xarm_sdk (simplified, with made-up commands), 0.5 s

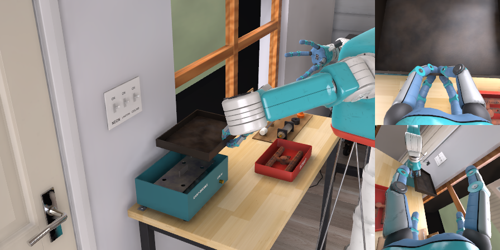R 342 -10 349, 34 94 -7, 94 -33 9, 126, tips 0 -73 123, 72 0 123, 0 72 123, -72 0 123. L 404 330 152, 59 15 -79, 71 -56 42, 9, tips 0 9 119, 6 0 121, 0 -14 122, -14 0 122. Base. Camera -396 1368 824, 62 -66 -42, -74 -67 -4
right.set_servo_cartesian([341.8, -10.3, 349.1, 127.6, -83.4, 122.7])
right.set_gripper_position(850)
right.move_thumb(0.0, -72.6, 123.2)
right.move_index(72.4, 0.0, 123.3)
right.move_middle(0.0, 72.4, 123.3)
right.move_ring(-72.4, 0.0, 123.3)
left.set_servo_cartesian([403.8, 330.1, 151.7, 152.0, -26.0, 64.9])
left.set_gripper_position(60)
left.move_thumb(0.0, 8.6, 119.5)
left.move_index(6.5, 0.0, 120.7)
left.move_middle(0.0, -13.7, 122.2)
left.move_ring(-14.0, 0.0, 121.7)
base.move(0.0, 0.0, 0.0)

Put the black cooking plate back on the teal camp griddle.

right.set_servo_cartesian([341.1, -11.0, 349.3, 127.0, -83.4, 123.3])
left.set_servo_cartesian([372.7, 444.0, 155.0, 150.7, -27.9, 65.8])
left.set_gripper_position(0)
left.move_thumb(0.0, -14.4, 101.5)
left.move_index(-31.5, -3.0, 79.2)
left.move_middle(0.0, 28.2, 68.2)
left.move_ring(28.0, -2.0, 70.7)
base.move(0.2, 0.0, 0.0)
